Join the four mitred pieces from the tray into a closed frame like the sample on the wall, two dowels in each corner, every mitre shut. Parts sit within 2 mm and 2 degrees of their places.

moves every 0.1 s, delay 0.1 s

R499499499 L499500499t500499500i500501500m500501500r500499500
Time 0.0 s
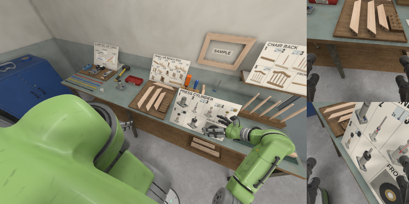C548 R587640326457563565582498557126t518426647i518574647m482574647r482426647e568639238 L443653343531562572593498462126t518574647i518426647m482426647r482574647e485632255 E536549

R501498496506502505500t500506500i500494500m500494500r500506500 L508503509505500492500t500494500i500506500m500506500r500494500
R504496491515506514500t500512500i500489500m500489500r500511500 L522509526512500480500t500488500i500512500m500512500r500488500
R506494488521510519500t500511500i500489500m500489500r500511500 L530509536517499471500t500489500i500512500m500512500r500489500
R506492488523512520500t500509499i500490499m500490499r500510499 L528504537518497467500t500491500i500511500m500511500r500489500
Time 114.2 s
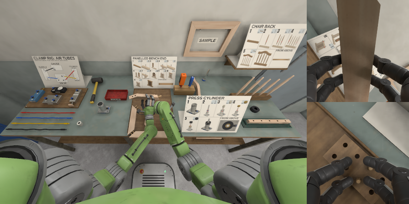C553 R527682347529592528569500427016t519484646i518516647m482516647r482484647e539637260 L486654372489485598553416493037t519525646i518472646m482473646r482525645e450645250 E500554

R501501499
hold
Rt500502500i500497500m500497500r500503500
Rt500505500i500495500m500495500r500505500
R500500499500500499500i500495500
Rt500501499i500498499m500498499r500502499
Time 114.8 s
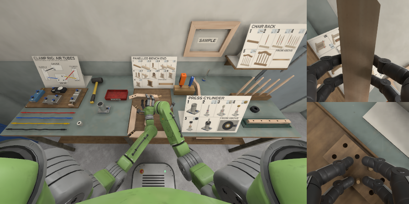C553 R528682347529592528569500427010t519487646i518513647m482513647r482487647e539637260 L486654373489485598553416493037t519525646i518472646m482473646r482525645e450645250 E500554

Rt500504498i500493497m500493497r500507497
Rt500508497i500488495m500488495r500512495
Rm500489496r500511496
hold
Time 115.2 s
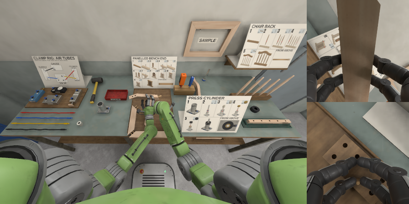C553 R528683347530591528569499427000t519493644i518505644m482510645r482490645e538637260 L486654372489485598553416493037t519525646i518472646m482473646r482525645e450645249 E500554

Rt500499501i500501501m500497500r500503500
Rm500497499r500503499
Rm500497499r500503499
Rt500498501i500504502m500500501r500500501
hold
Lt499466484i501550471m501551472r501453470
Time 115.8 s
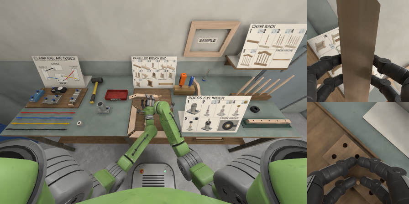C553 R528682347530591528569500427000t519491646i518507645m482510646r482490646e538637260 L486654372489485598553416493037t519525646i518472646m482473646r482525645e450645249 E500554

R500495499
R500489499
R500479499
R499471500
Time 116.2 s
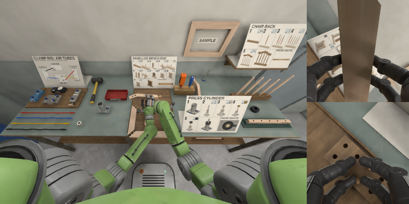C553 R528680347530591528569500427004t519490646i518510647m482511647r482489647e538637260 L486654372489485598553416493037t518525646i518473646m482472646r482525645e449645249 E500554

R489460502
R478452503m500498499r500502499
R471448505
R468448506
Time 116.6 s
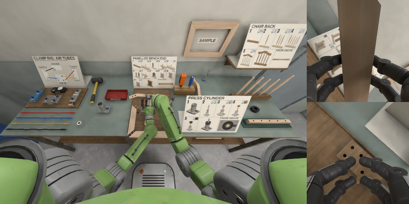C553 R523665348530591528569500427004t519490646i518510647m482511647r482489647e535632264 L486654372489485598553416493037t518525646i518473646m482472646r482525645e449645250 E500554

R467449506500500500500
R466450506501500499500m500498499
R464452506503501498500r500502499e476461516 Le500501500
R462454506506502497500e475460513 Le500502500
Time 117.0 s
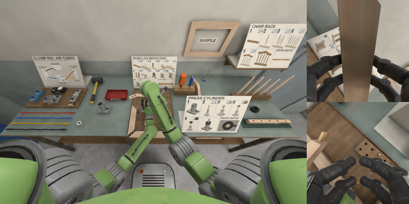C554 R510643351530591529569500427004t519490646i518510647m482511647r482489647e527619273 L486654372489485598553416493037t518525646i518473646m482472646r482525645e450645249 E500554

R459457506508503496500
R456461507508503495500
R452466508509502494500
R449472509510502494500
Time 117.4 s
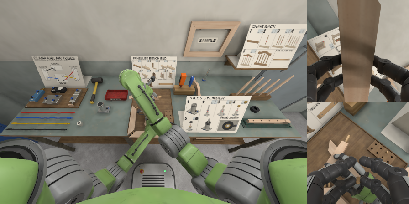C553 R493626355537586535566502425004t519490646i518510647m482511647r482489647e515604279 L486654372489485598553416493037t518525646i518473646m482472646r482525645e449646249 E500554

R445482509511502494500
R447493509512502494500
R463509510509502496500m500497499r500503499 L501499499
R482523510506501498500
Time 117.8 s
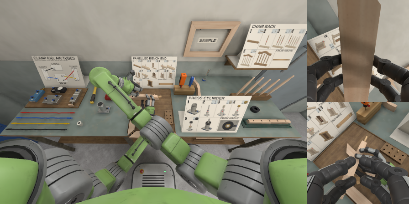C554 R471617360547575545563507423004t519490646i518510647m482511647r482489647e497595284 L486654372489485598553416493037t518525646i518473646m482472646r482525645e450646249 E500554

R497524508
R503518504
R504509501
hold
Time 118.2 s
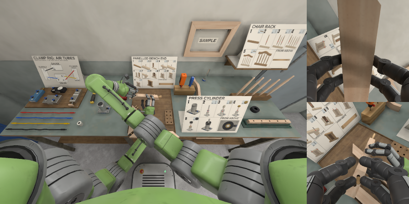C554 R467625364550572548563509422004t519490646i518510647m482511647r482489647e494598285 L486654372489485598553416493037t518525646i518473646m482472646r482525645e450646249 E500554

R501500499
hold
R501500499
hold
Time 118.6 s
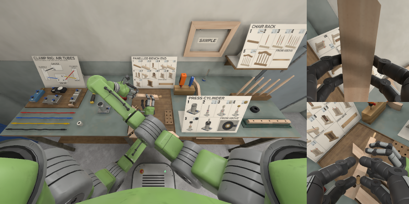C553 R467626364549572549563509423004t519490646i518510647m482511647r482489647e494599286 L486654372489485598553416493037t518525646i518473646m482472646r482525645e450646249 E500554

R502499499
hold
R502499498
hold
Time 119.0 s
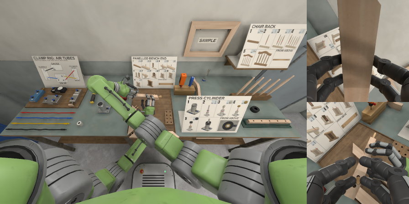C554 R467626364549572549563509423004t519490646i518510647m482511647r482489647e494599286 L486654372489485598553416493037t518525646i518473646m482472646r482525645e450646249 E500554

hold
hold
R502501500
R502504501
R502504501m500496498
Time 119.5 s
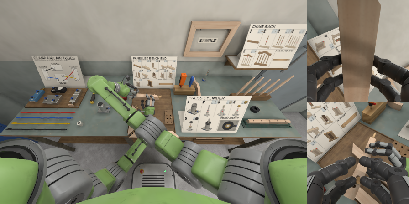C553 R467627364549572549563509423004t519490646i518510647m482511647r482489647e494599285 L486654372489485598553416493037t518525646i518473646m482472646r482525645e450646249 E500554

R502503501
R502502500r500504499
R502502499m500497499
hold
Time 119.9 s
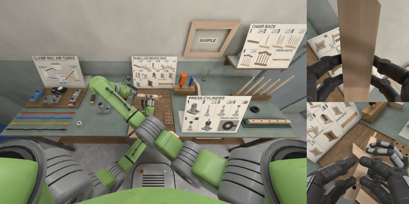C554 R467628365549572549563509423004t519490646i518510647m482510646r482489647e494600286 L486654372489485598553416493037t518525646i518473646m482472646r482525645e450646249 E500554

hold
hold
R502500500
R502501500
Rm500497499
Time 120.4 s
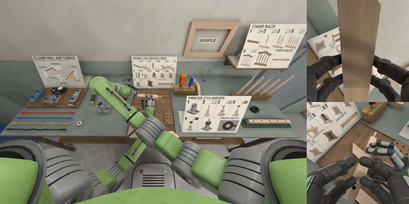C554 R467629365549572549563509423004t519490646i518510647m482510646r482490647e495600286 L486654372489485598553416493037t518525646i518473646m482472646r482525645e450646249 E500554

R501500499
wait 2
Rt500497500i500503500m500500499r500500499
R501498498t500494500i500506500m500504499r500496499
R501494497r500495499
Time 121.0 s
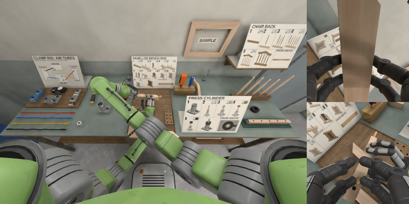C554 R467629365549572549563509423006t519489646i518511647m482511646r482490647e495601286 L486654372489485598553416493037t518525646i518473646m482472646r482525645e450646249 E500554

R501491495500499500500m500504500r500495500
R505487488498497501500m500503501
R512488481495493501500
R527499473492487501500
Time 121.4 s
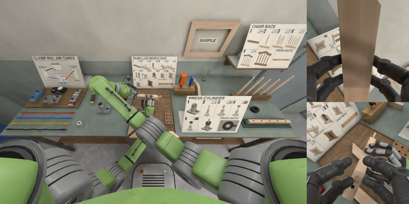C554 R468626363548573549564509424016t519484646i518516647m482515646r482485646e496600284 L486654372489485598553416493037t518525646i518473646m482472646r482525645e450646249 E500554

R541513467488481501500
R550523467487477502500e555536470
R553527471487475502500e556536469 Le500498501
R554531477488473502500e554533469
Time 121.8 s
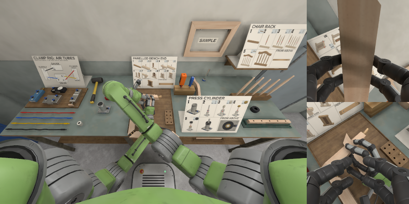C553 R482630351533581549582502443016t519484646i518516647m482516646r482484646e513611273 L486653372489485598553416493037t518525646i518473646m482472646r482525645e450646249 E500554

R554532482489472502500e552528469 Le500497501
R554537488490472502500
R552536494492474502500 L500498499500500500500
R551540500495482502500
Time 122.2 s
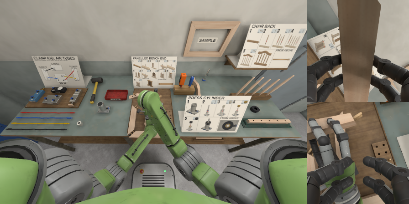C553 R503644343510589544598499480016t519484646i518516647m482516646r482484646e534625259 L486654373489485598553416493037t518525646i518473646m482472646r482525645e449645250 E500554

R549540505498491501500
R546541509499497500500
R543541513
R531541511
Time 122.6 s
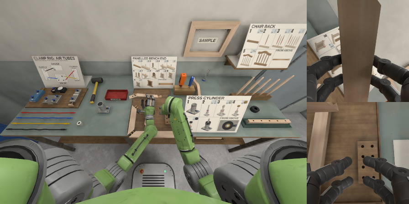C553 R526664346500592540600501498016t519484646i518516647m482516646r482484646e544633250 L486654373489485598554416493037t518525646i518473646m482472646r482525645e449645250 E500554

R518538507
R507524502
hold
R499500499501500500500
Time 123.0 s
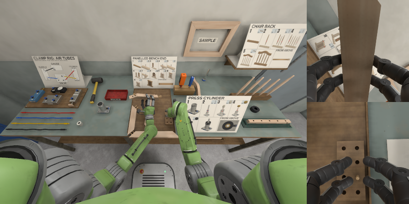C553 R533676348500592540600501498016t519484646i518516647m482516646r482484646e544635248 L486654372489485598554416493037t518525646i518473646m482472646r482525645e449645249 E500554

hold
Lt501466485i499550471m499551472r499453471
Li499550471m499551472r499453471
Lt501466484i499550470m499551471r499453470
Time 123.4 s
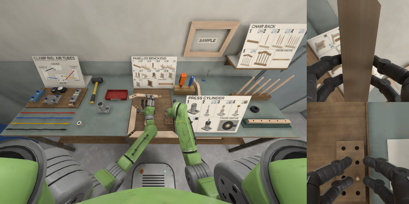C553 R533677348500591541600501498016t519484646i518516647m482516646r482484646e544636248 L486654372489485598553416493037t518525646i518473646m482472646r482525645e449645250 E500554

R499499499 Li499550470m499551471r499453470
R498499499 Li499550471m499551472r499453471
Li499550471m499551472r499453471
Li499550471m499551472r499453471
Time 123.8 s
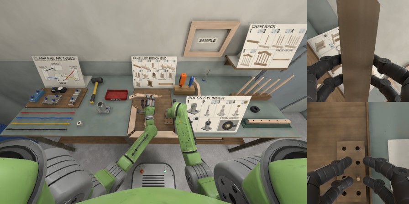C553 R532677348500591541600501498016t519484646i518516647m482516646r482484646e544636248 L486654372489485598554416493037t519525646i518472646m482472646r482525645e449645249 E500554

Li499550470m499551471r499453470
Li499550470m499551471r499453470
R500502499 Li499550471m499551472r499453471
R500508499
R500512498500500499500
R500512498
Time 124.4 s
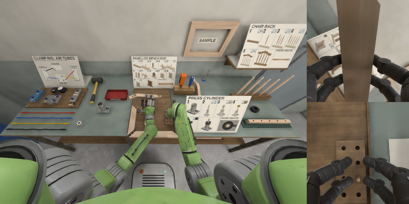C553 R532679348501591540600500498016t519484646i518516647m482516646r482484646e544636248 L486654372489485598553416493037t519525646i518472646m482472646r482525645e449645249 E500554

R500509499
R500505499
hold
hold
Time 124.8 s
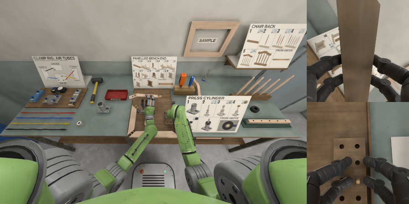C553 R533682348501591540600500498016t519484646i518516647m482516646r482484646e544637248 L486654372489485598554416493037t519525646i518472646m482472646r482525645e449645249 E500554

hold
hold
R499500498
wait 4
Rt500502500i500497500m500498500r500502500
Rt500505500i500495500m500495500r500504500
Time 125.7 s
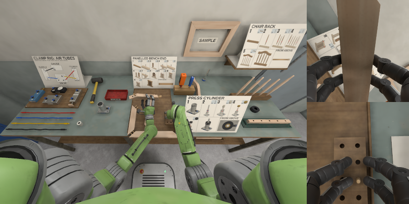C553 R532682348501591540600500498015t519484646i518516647m482516646r482484646e545637247 L486654372489485598554416493037t519525646i518472646m482472646r482525645e449645250 E500554

Ri500495500
Rt500504500m500496500r500504500
Rt500502499i500496498m500496498r500503499
Rt500506497i500491496m500491496r500508497
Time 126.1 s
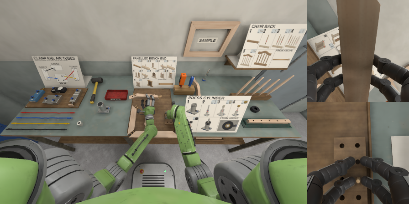C553 R532682348501591540600500498006t519489646i518511647m482511646r482488646e544637247 L486654373489485598554416493037t519525646i518472646m482472646r482525645e449645250 E500554

Rt500507497i500488495m500489495r500511496
Ri500491497m500490496
Rt500501500i500498499m500494498r500505498
Rt500499500i500501500m500497499r500502499
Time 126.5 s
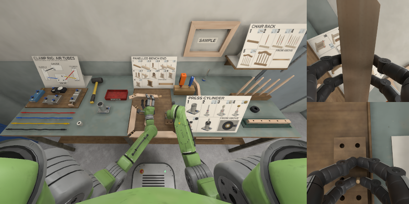C553 R532682348501591540600500498000t519493645i518505644m482510645r482490646e545637247 L486654372489485598553416493037t519525646i518472646m482472646r482525645e449645249 E500554

hold
R500498499m500497499r500503499
R500494499t500504499i500495498m500492497r500508497
R500488499t500505498i500493497m500490496r500510496
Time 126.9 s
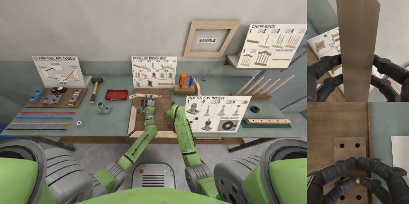C553 R532682348501591540600500498000t519491645i518506644m482510645r482489646e545637247 L486654372489485598554416493037t519525646i518472646m482472646r482525645e449645249 E500554

R500479500r500510496
R498471500t500499500i500500501m500497499r500503499
R486459501
R473451503
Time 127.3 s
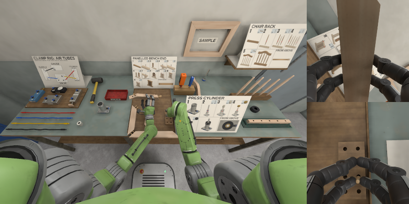C553 R532672348501591541600500498000t519492645i518506645m482510646r482489646e544635249 L486654372489485598554416493037t519525646i518472646m482472646r482525645e449645249 E500554

R466447505t500502500i500498499m500495498r500505498
R464448505t500506498i500493496m500490496r500510496
R461448505500501500500
R460450505501504500500t500497502i500505502m500501501r500500501
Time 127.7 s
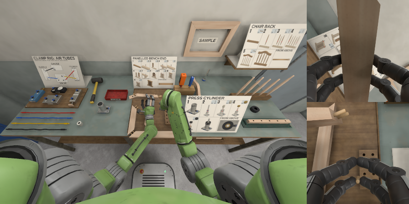C553 R518651350501591541600499498000t519493645i518505644m482509645r482490646e540629258 L486654372489485598553416493037t519525646i518472646m482472646r482525645e449645249 E500554

R457452505503511499500
R455455505504518498500m500501501
R452458506506523498500t500499500
R449462507508525498500r500502500
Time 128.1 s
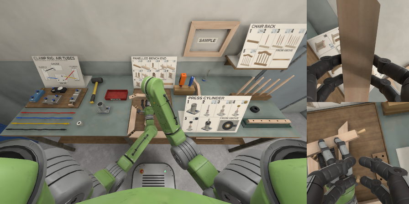C553 R500631353512589544598498478004t519490647i518510646m482511647r482489647e530618270 L486654372489485598554416493037t519525646i518472646m482472646r482525645e449645249 E500554

R445468507510527497500
R442474507512528498500
R440483507514528498500m500499500
R441493508515527498500r500502499
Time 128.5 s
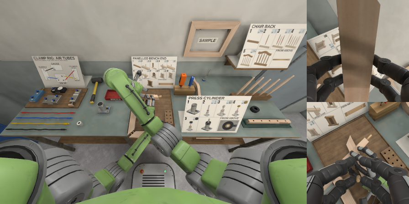C553 R477619357534582547581500441004t519490647i518510646m482511647r482489647e509603279 L486654372489485598553416493037t519525646i518472646m482472646r482525645e450645249 E500554

R457509509513520499500m500498500 L500499499
R476522510510512500500m500498499
R493525508505505500500
R503518505m500498499
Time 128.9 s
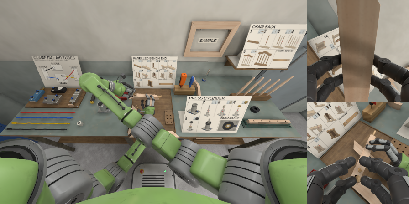C554 R462623362549573548563509423004t519490647i518510646m482511647r482490647e492595285 L486654372489485598553416493037t519525646i518472646m482472646r482525645e451645249 E500554

R505511502m500498499
hold
Rm500497499
R501500499r500502499
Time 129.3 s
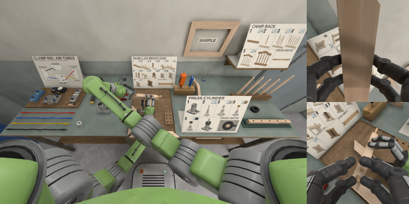C554 R462627363549573549563510423004t519490647i518510646m482511647r482490647e491598286 L486654372489485598553416493037t519525646i518472646m482472646r482525645e450645249 E500554

hold
hold
R503499499
R504499499r500502499
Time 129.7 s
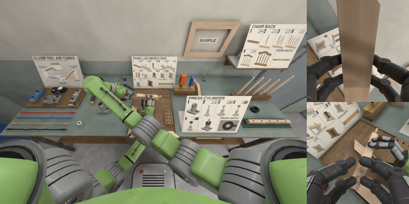C554 R462627363549573549563510423004t519490647i518510646m482511647r482489647e491598286 L486654372489485598553416493037t519525646i518472646m482472646r482525645e450645249 E500554

hold
Rm500497499
R501499498
hold
R500500499
R499502499
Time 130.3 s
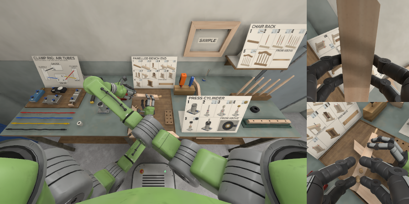C554 R463627363549573549563510423004t519490647i518510646m482510647r482489647e491598286 L486654372489485598553416493037t519525646i518472646m482472646r482525645e450645249 E500554

R499503499r500503498 Lt499466485i500550470r500453470
hold
hold
hold
